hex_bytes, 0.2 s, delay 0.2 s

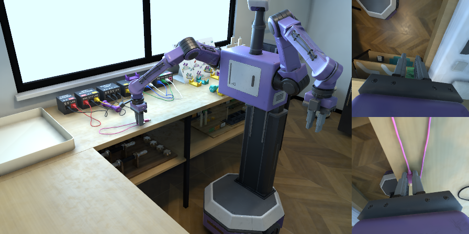R -195 784 1496, 4 100 3, -61 0 80, 15. L 499 525 975, 0 100 0, 64 0 -77, 24. Base. Camera 801, 0 45 89, 100 0 0

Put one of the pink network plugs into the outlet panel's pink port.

7FD7FF7AE800800800B47800800800800800800BF5800800800
